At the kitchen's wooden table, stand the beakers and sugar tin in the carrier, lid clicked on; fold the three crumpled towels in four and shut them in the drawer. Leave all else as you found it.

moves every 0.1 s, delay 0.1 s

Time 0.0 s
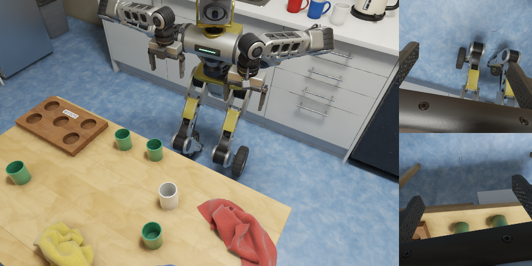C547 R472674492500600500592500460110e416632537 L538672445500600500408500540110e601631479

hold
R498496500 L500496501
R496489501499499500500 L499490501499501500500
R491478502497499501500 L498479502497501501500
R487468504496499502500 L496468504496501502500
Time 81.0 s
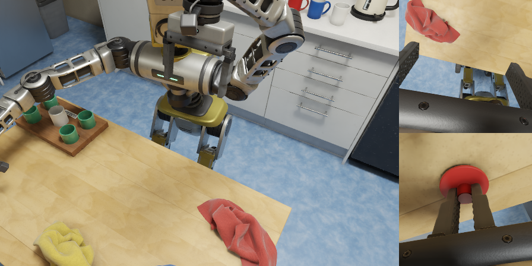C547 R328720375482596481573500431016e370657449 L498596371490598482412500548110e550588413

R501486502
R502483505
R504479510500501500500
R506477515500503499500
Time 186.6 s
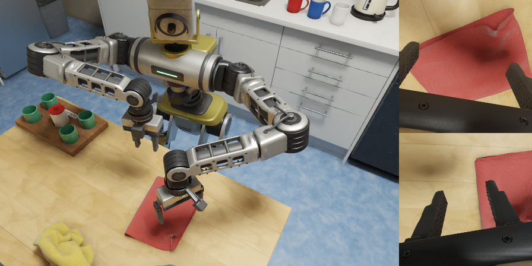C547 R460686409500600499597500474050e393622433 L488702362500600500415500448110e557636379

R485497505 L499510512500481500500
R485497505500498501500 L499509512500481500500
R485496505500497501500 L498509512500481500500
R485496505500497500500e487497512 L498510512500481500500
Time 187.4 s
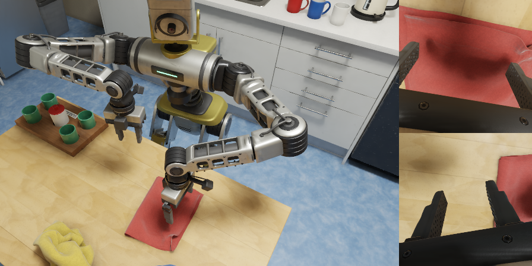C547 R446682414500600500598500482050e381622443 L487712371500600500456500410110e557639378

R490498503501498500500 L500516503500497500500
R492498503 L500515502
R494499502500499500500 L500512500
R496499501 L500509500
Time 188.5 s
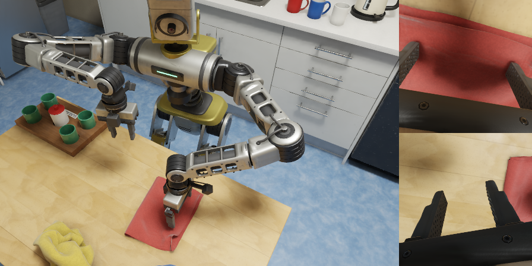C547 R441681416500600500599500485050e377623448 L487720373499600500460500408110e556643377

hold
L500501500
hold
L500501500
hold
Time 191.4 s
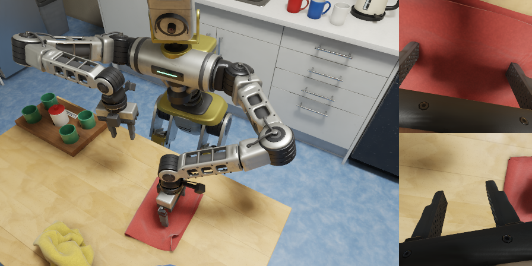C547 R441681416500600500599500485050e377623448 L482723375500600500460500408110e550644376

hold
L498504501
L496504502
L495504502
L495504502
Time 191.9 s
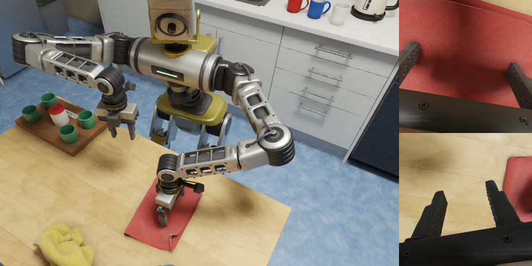C547 R442681416500600500599500485050e377623447 L481723375500600500460500408110e549645375

L495503502
L495503503
L495504503
L496504502
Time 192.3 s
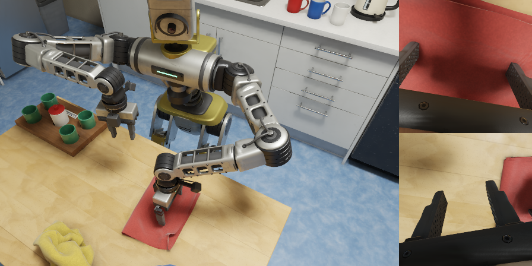C547 R441681416500600500599500485050e377623448 L479723376500600500460500408110e547645375

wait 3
L500503501
L501503500
L503503500
L507503499
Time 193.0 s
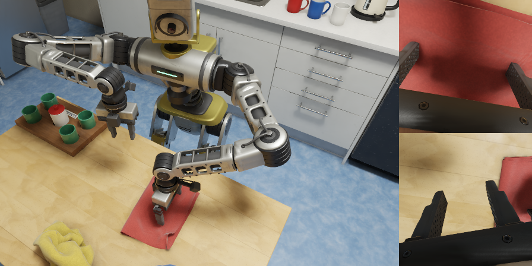C547 R441681416500600500599500485050e377623448 L478723376500600500460500408110e547645375

L511503498
L514503497
L517503497499501500500
L520504496
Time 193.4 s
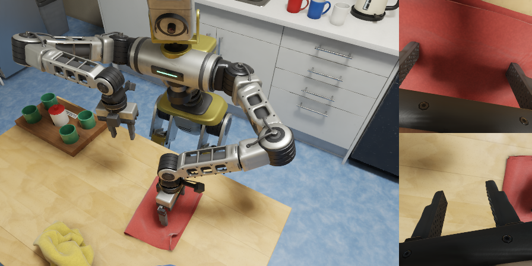C547 R441681416500600500599500485050e377623448 L483723375499600500460500408110e553645376

L522504496500502499500
L522504496
L523503496
L523504496500501500500
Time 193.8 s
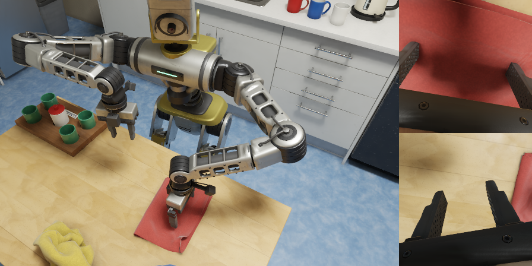C547 R441681416500600500599500485050e377623448 L491723374499600501458500409110e561645379

L523504495500502500500
L523504495
L523504496499501499500
L524504496499501499500
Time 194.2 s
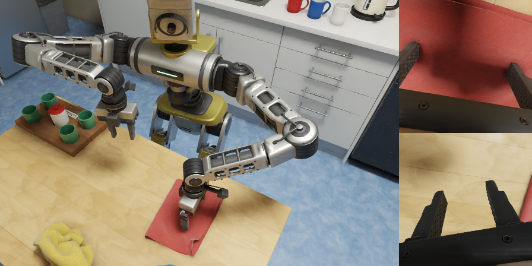C547 R441681416500600500599500485050e377623448 L499723372499600501457500410110e567645382

L524504496500502500500
L523504495
L523503495
L523504496499501499500
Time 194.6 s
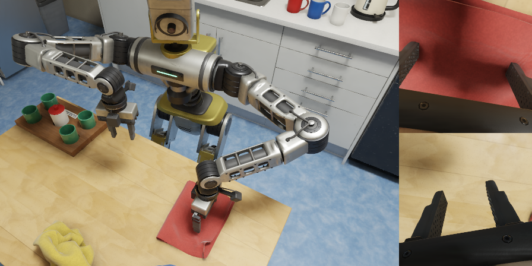C547 R441681416500600500599500485050e377623448 L508723370499600501455500411110e575646387

L523504496499502499500
L523504496
L523503495500501500500
L523503496500502500500
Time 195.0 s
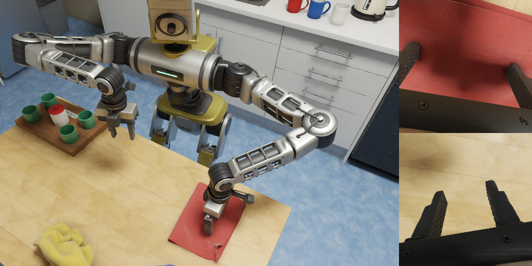C547 R441681416500600500599500485050e377623448 L518723367499600500454500411110e584647394

L523504496
L523504496
L523503496499501499500
L523504496
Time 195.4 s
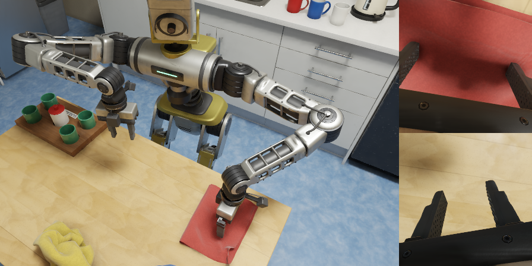C547 R441681416500600500599500485050e377623448 L527723365499600501452500412110e589648399

L523504495500502500500
L523503495
L521504496
L518504497499501500500
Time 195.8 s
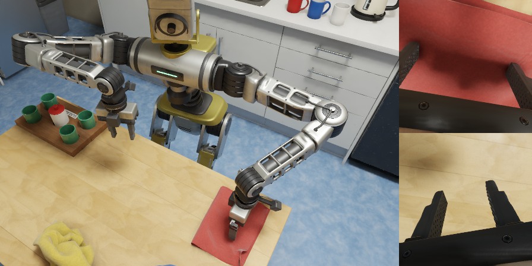C547 R441681416500600500599500485050e377623448 L535723363499600501450500413110e592648403

L516504498
L513504498
L510504498
L507504499500501500500
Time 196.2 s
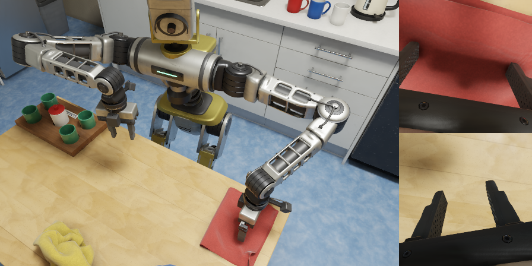C547 R441681416500600500599500485050e377623448 L541723362499600500450500414110e595649407

L505503499
hold
hold
hold
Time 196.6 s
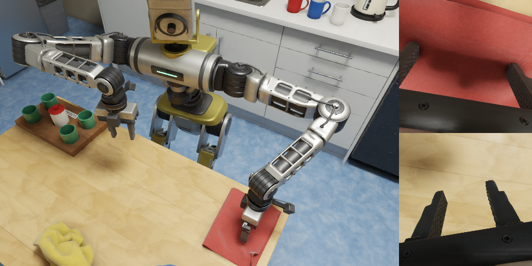C547 R441681416500600500599500485050e377623448 L543723362499600501449500414110e595649408

L501498500
L501495500
L501490501
L501486501499501500460
L502484502500505500460
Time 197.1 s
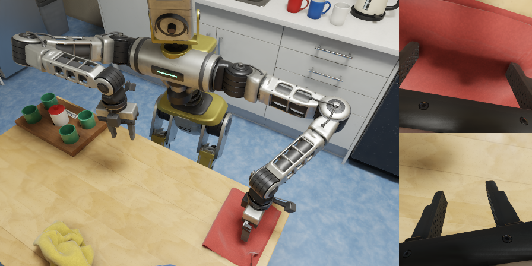C547 R441681416500600500599500485050e377623448 L543720362499600500449500414110e596649409

L502484503500511500460
L503486505500515500485
L504487507500518500500
L504488507500519500500
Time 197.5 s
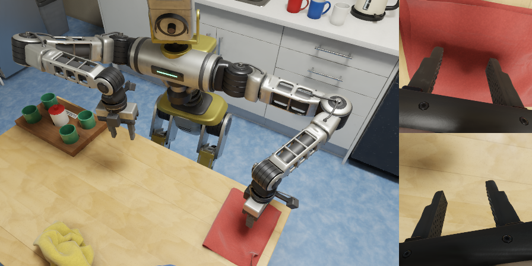C547 R441681416500600500599500485050e377623448 L545713364499600500435500424055e598649413

L504489506500519500500
L504489506500519500500
L504489507500519500500
L505489507500519499500
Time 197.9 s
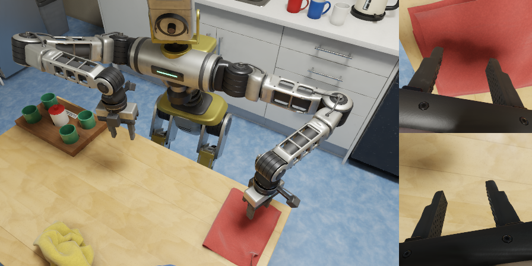C547 R441681416500600500599500485050e377623448 L547708367499600500415499447055e600649416

L504489507500519499500
L504488507500518500500
L504488507500518500500
L505489506500519500500
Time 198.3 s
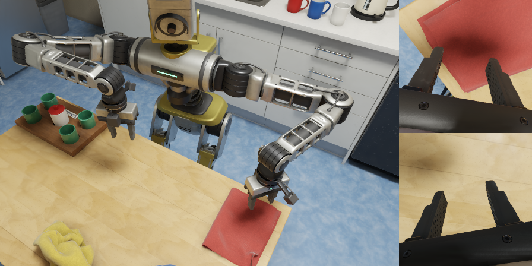C547 R441681416500600500599500485050e377623448 L548702370500600500404500473055e602650420

L505489507500519500500
L504489507500519500500
L504489507500518500500
L504489506500518500500
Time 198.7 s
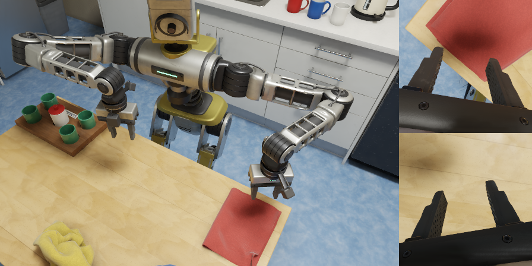C547 R441681416500600500599500485050e377623448 L550698372500600499400499498055e603650422

L504490506500517500500e500505505
L503492505500515500500
L502494504500512500500
L502495503500508499500
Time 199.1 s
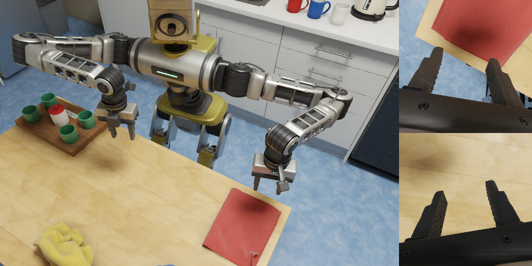C547 R441681416500600500599500485050e377623448 L552694375499600499403499524055e603652425

L502496502500504500500
L501498501501502500500
hold
hold
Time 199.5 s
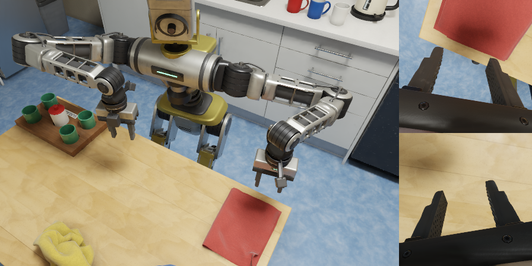C547 R441681416500600500599500485050e377623448 L553692376500600500405500532055e603652425

hold
L496500497500500500540
L491499493500500500540
L482498488500501500540
